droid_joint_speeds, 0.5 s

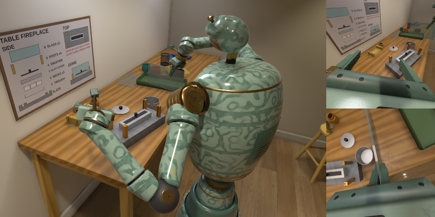R joints 117 41 -106 108 -118 80 30, 537 -156 235, 39 11 -92, 27 -96 0, 4. L joints -34 38 73 130 -88 74 -74, 327 450 302, 87 -42 -26, -49 -82 -29, 110. Torso joints 339. Base. Camera -405 792 761, 63 -60 -50, -66 -75 6

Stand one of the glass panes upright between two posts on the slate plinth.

[-0.02, -0.24, 0.09, -0.16, 0.30, -0.17, -0.58, 1.00, 0.00, 0.00, 0.00, 0.00, 0.00, 0.00, 0.00, 0.00, 0.000, 0.000, 0.000, 0.000]
